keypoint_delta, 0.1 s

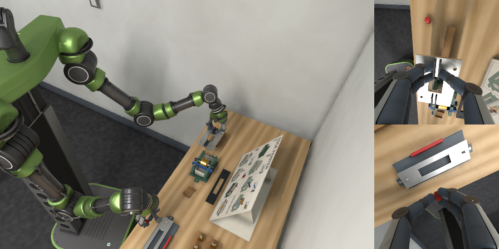R -149 1113 487, -9 99 -8, -74 -12 -66, 4, tips 0 -11 144, 12 10 146, -12 9 146. L 160 1107 978, -9 100 4, 86 9 -51, 7, tips 0 12 144, 12 -12 146, -12 -12 146. Base. Camera 1229, 1 74 68, 100 -1 0

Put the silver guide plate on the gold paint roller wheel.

R500500499496499498503501504t500512495i500490496m500488495 L479496435492499501504501494t500466478i500531482m500532481 B500500500
